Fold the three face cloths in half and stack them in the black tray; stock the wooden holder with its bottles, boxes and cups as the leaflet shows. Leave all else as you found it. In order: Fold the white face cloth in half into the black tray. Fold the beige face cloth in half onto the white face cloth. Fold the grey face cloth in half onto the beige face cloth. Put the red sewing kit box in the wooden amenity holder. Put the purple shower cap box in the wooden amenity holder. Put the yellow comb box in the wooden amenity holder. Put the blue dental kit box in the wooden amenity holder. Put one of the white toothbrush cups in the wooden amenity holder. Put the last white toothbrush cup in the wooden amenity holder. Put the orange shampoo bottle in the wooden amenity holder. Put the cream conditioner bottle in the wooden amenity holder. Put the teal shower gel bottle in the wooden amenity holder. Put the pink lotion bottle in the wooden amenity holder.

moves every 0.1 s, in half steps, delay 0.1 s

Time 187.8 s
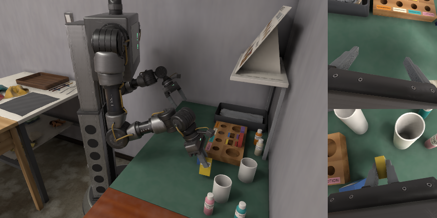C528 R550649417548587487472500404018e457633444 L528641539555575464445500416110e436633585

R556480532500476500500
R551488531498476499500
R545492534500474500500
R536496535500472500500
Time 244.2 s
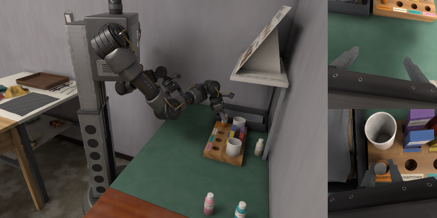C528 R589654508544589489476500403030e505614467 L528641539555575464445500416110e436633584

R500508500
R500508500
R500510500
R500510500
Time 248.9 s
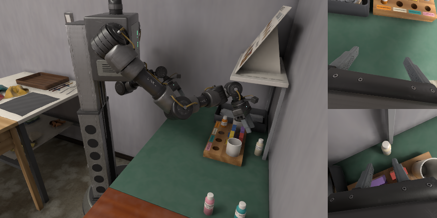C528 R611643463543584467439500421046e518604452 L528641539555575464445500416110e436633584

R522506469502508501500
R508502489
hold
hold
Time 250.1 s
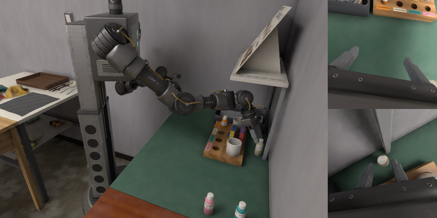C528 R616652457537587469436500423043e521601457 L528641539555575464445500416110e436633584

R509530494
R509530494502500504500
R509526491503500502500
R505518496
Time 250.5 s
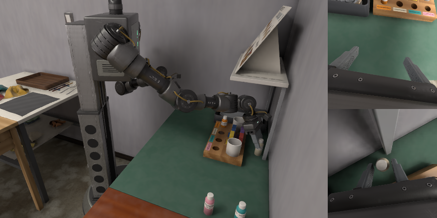C528 R618658455535589470436499423043e524597460 L528641539555575464445500416110e436633584

hold
hold
R500498500500500500495
hold
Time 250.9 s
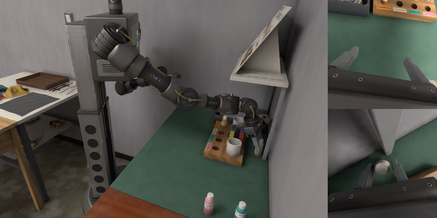C528 R618660455535589471436500423040e524597460 L528641539555575464445500416110e436633584

R501500498500500500495
R500500500500500500495
R500500500500500500495
R499500502500500500495
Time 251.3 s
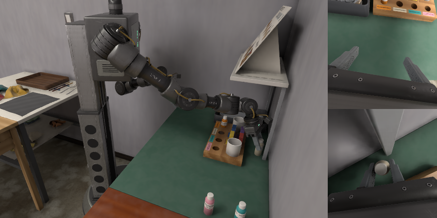C528 R618660455535589471436500423031e524597460 L528641539555575464445500416110e436633584

R498498499500500500495
hold
hold
hold
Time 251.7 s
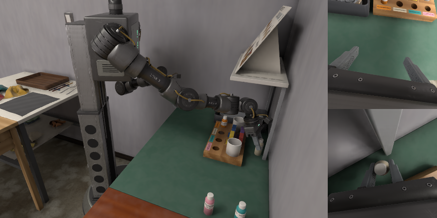C528 R618660455535589471436500423030e524597460 L528641539555575464445500416110e436633584

hold
R502500501
hold
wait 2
R497482500497498498500
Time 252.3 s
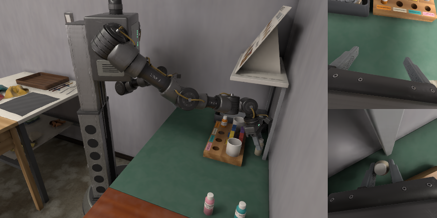C528 R618660455535589471436500423030e524597460 L528641539555575464445500416110e436633584

R496464502495496494500
R495454504494496491500
R492456504494496491500
R490458508493496493500
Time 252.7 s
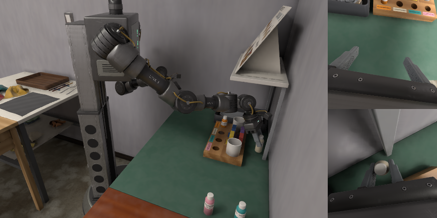C528 R618652455540586469438500421030e520601456 L528641539555575464445500416110e436633584

R487460508491496491500
R485456511491496489500
R478454514489494485500
R472452519488494482500
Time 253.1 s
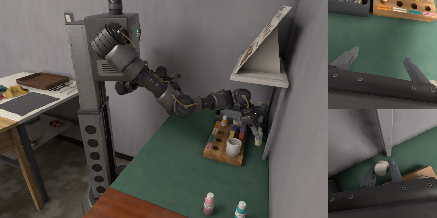C528 R615644458547581465441500419030e517605450 L528641539555575464445500416110e436633584

R466450525488494482500
R460454528488494482500
R458458532488492482500
R458468532487492484500
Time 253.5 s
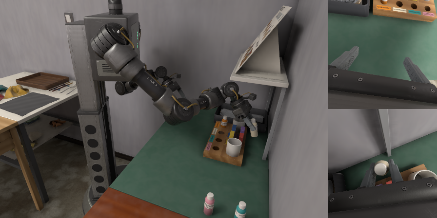C528 R607634463559571461445500417030e517603437 L528641539555575464445500416110e436633584

R459478530490494486500
R457492531497494498500
R452500537505494511500
R449504545509492519500
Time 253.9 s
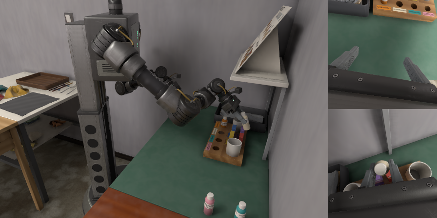C528 R597631471564567463450499413030e520597432 L528641539555575464445500416110e436633584

R447506548511492520500
R446510550511492520500
R448512549509494519500
R453514546509492519500
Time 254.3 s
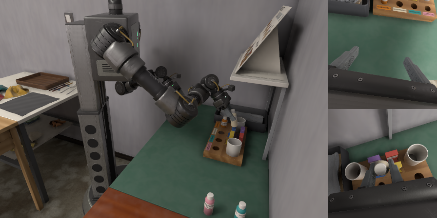C528 R587632480557577471455499411030e518601435 L528641539555575464445500416110e436633584

R460514543511492520500
R469516534511492520500
R480518528509492519500
R492522519505494513500
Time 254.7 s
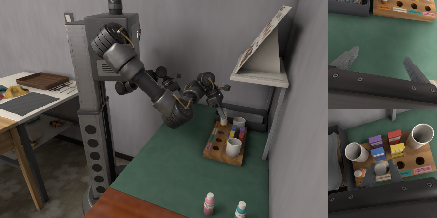C528 R579636487547586479460500408030e513607441 L528641539555575464445500416110e436633585

R501528513503494507500
R506536509500494503500
R508544506
R509544504502496501500
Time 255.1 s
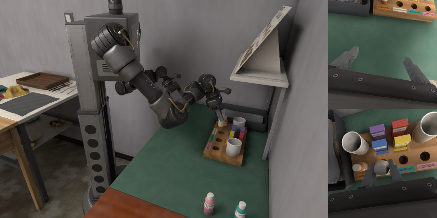C528 R580643490543589483464499407030e509612447 L528641539555575464445500416110e436633585

R512542501502496501500
R509532501
R506522499500498500500
R503510500
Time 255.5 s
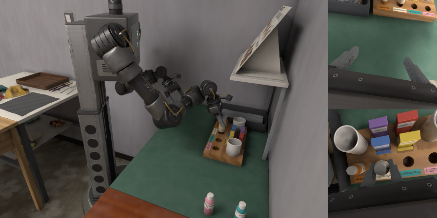C528 R582650490543589484466500406030e504616452 L528641539555575464445500416110e436633585

hold
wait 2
R500500500
R500502500500502500500
R500504500
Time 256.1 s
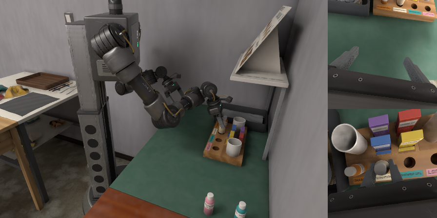C528 R582651490543589484466500406030e504616452 L528641539555575464445500416110e436633584

R498504499
R498504499
R500504500
R500506500
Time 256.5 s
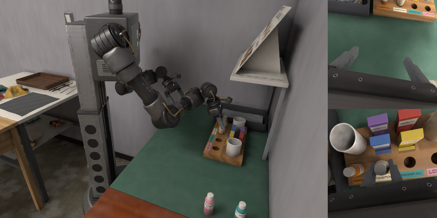C528 R582652490543589484465500406030e503617452 L528641539555575464445500416110e436633584

R500506500
R500506500
R500508500
R500508500
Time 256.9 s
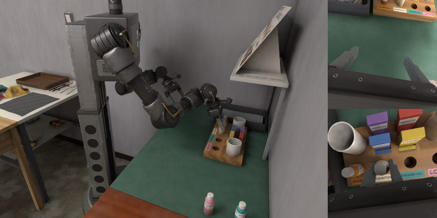C528 R582654490543589484465500406030e502617453 L528641539555575464445500416110e436633584

R500508500
R500508500
R499510502
R499510502
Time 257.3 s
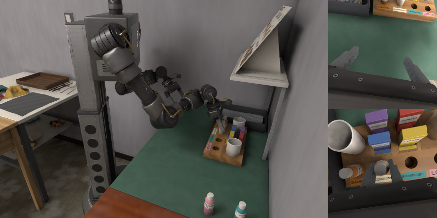C528 R582655490543589484465500406030e501618454 L528641539555575464445500416110e436633584

R500510500
R500510500
R500510500
hold
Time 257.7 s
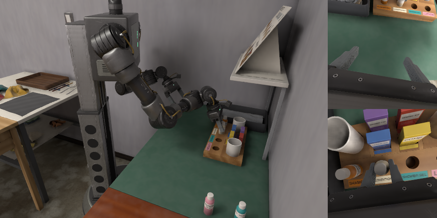C528 R582658490543589484465500406030e500619455 L528641539555575464445500416110e436633584

R498502499
R500500500
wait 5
R498500499500500500516
hold
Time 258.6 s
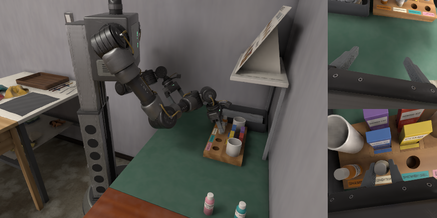C528 R582658490543589484465500406030e500619455 L528641539555575464445500416110e436633584

hold
hold
R500492500
R496482502500500497500
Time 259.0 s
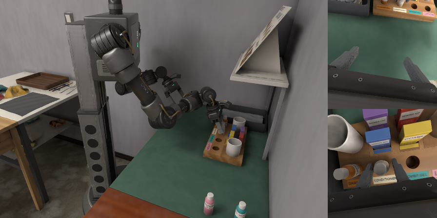C528 R581657490543589484465500406046e500619455 L528641539555575464445500416110e436633584

R493470503497500493500
R489460505496500492500
R488450504497500490500
R485442507497502490500
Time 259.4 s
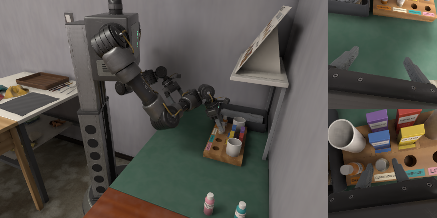C528 R579649491548586482465500406046e506615447 L528641539555575464445500416110e436633584

R487454505497502490500
R493474503
R498494499500500500500
hold
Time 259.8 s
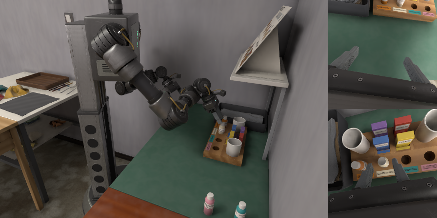C528 R578643492551584481465500406046e511610443 L528641539555575464445500416110e436633584

hold
R505486472498500496500
R511474442497500490500
R515468423496500488500
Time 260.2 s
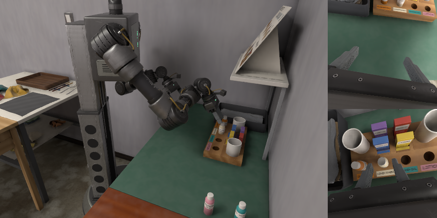C528 R579641486553582480465500406046e511609437 L528641539555575464445500416110e436633585

R514470424495498489503
R511474425495498489500
R507482424495500489500
R501492425497502493500
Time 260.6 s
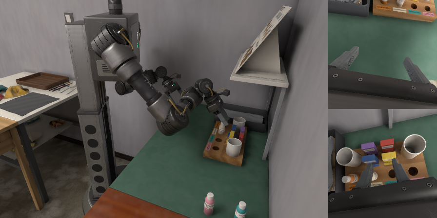C528 R581636473559578478466500406049e508606424 L528641539555575464445500416110e436633584

R498498423500504500500
R495502423502506504500
R494502425502506504500
R494502425500506503500
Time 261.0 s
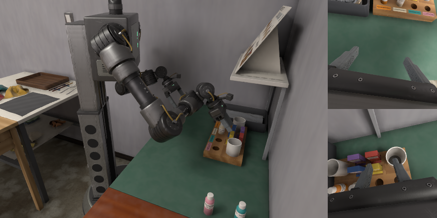C528 R581635457558578477463500407049e499611418 L528641539555575464445500416110e436633584

R494502422500506503500
R494502422500506503500e466518493
R494502422502506504500
R492502421500506503500
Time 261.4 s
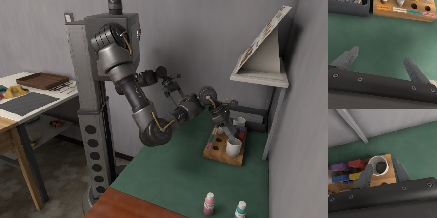C528 R579636441556579476460500409049e491615417 L528641539555575464445500416110e436633584

R489502422500506503500
R489502419500506503500
R489504419502506504500
R489506419502506504500
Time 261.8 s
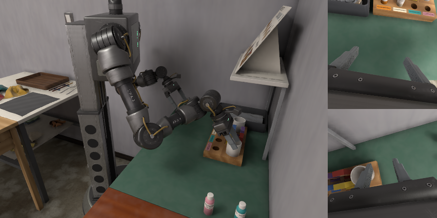C528 R577636424553581475456501410049e484621422 L528641539555575464445500416110e436633585

R486506419499506504500
R483508420499508504500
R484508418500506503500
R481508416502506504500
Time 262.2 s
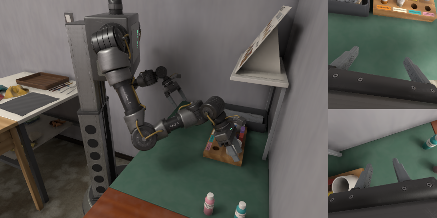C528 R574638407549583474452500412049e482624428 L528641539555575464445500416110e436633585

R480508417502506504500
R478508416500506503500
R477512418500506503500
R474512416499506504500
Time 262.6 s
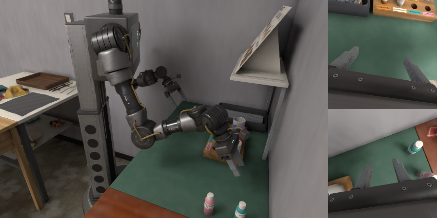C528 R569640390546585473449501414049e484624433 L528641539555575464445500416110e436633585

R474514416501506506500
R469514415502506504500
R470514421502506504500
R480510449
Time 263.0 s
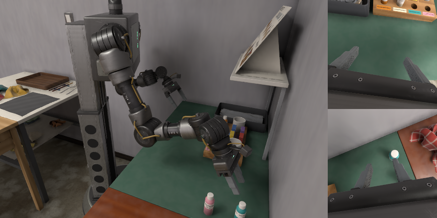C528 R562643371542587473446500416049e488622433 L528641539555575464445500416110e436633585

hold
hold
hold
R500500500
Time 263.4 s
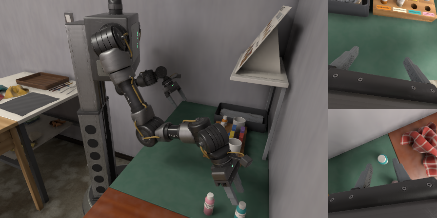C528 R562643368541587473445500416049e489622432 L528641539555575464445500416110e436633585

R501502498
R504512498
R507524497
R508530496502502501500
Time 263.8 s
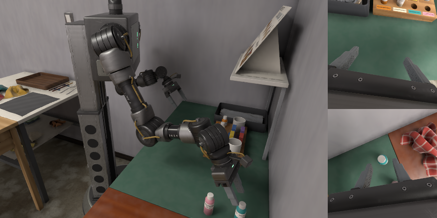C528 R562645368541587473445500416049e490622434 L528641539555575464445500416110e436633585

R509530494500502503497e524492514
R509530494e522490513
R511530495e518492513
R509530494502500501497
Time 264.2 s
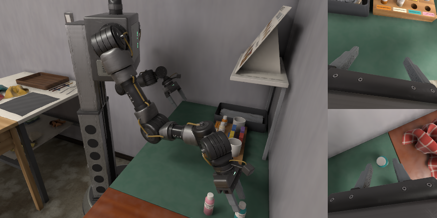C528 R564652367540588473445500417046e495620437 L528641539555575464445500416110e436633584

R509530494
R509530494502500501500
R508528496
R505518496499500502500
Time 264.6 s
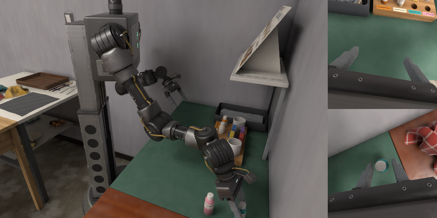C528 R566658365539588474445500417045e498619438 L528641539555575464445500416110e436633584

hold
hold
R499500502500500500495
R500500500
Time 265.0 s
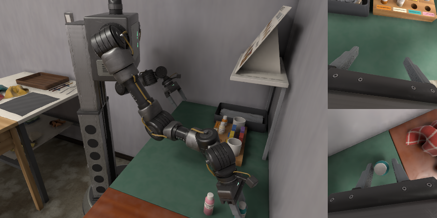C528 R566659365539588474445500417045e498619438 L528641539555575464445500416110e436633584

R500500500
R500498500500500500495
R500500500500500500495
R500500500500500500495
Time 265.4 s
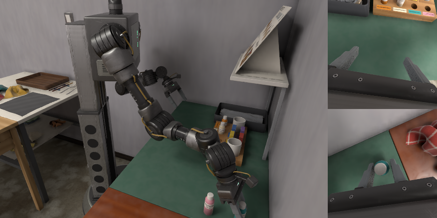C528 R566659365539588474445500417035e498619438 L528641539555575464445500416110e436633584

R500500500500500500495
R500498500500500500495
R500500500500500500495
hold
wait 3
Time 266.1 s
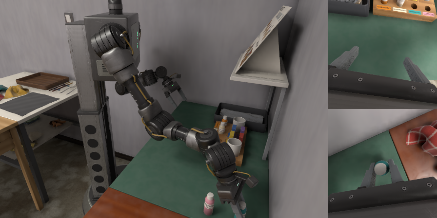C528 R567659365539588474445500417030e498619438 L528641539555575464445500416110e436633584

hold
R499482504
R499464509498498499500
R498458513
R498468520498496499500
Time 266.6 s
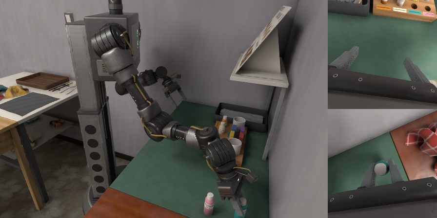C528 R566653367540588473445499416030e496619437 L528641539555575464445500416110e436633584

R497478529498496496500
R498484538498494496500
R497490547498494496500
R497490557498494496500
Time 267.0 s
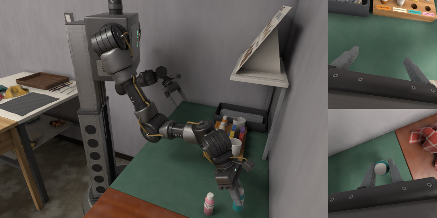C528 R566650376543586473449499414030e492622440 L528641539555575464445500416110e436633584

R495492567498494496500
R494492574498494496500
R493492576498494496500
R494494579499494494500
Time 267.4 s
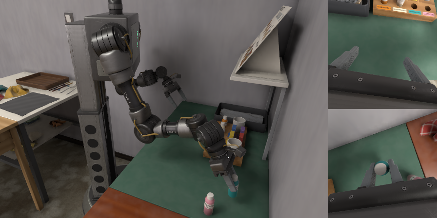C528 R565649389546585473452499412030e483627444 L528641539555575464445500416110e436633584

R495496577499494494500
R496496575498494496500
R493496576500494497500
R492496575500494497500
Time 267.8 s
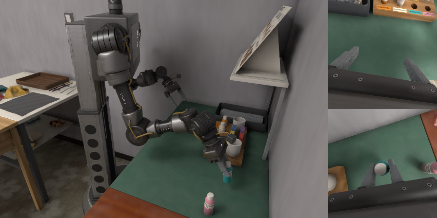C528 R563648405550583474455499411030e473630442 L528641539555575464445500416110e436633584

R490496576501494498500
R488498580500494500500
R489498582500492500500e496474404
R489498582500492500500
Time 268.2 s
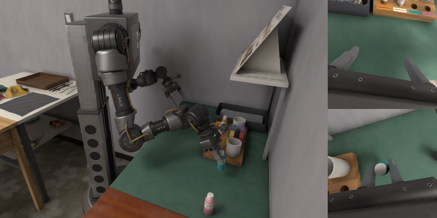C528 R561648423552582476460499408030e468627425 L528641539555575464445500416110e436633584

R494498581503494500500
R497498578500494500500
R502496574500492500500
R508496569
